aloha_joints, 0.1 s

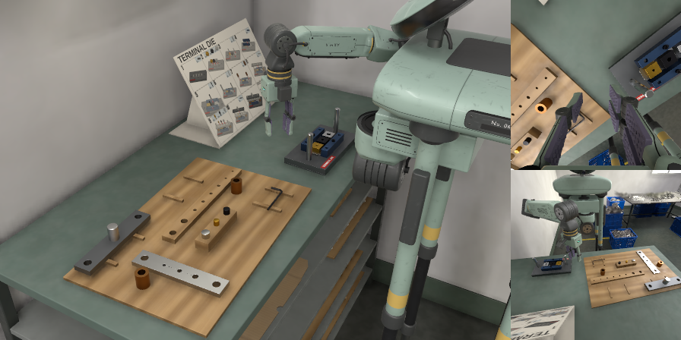R joints 85 112 -63 126 -56 97 87, 542 -81 992, -1 -1 -100, -64 -77 1, 41. Torso joints 605. Base. Camera -77 1091 1707, 43 -72 -54, -86 -51 1
[1.488, 1.961, -1.101, 2.191, -0.978, 1.701, 1.523, 0.34, 0.605, 0.000, 0.000, 0.000]

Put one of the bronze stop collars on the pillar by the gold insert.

[1.325, 1.968, -1.119, 2.193, -0.986, 1.674, 1.688, 0.34, 0.606, 0.000, 0.000, 0.000]
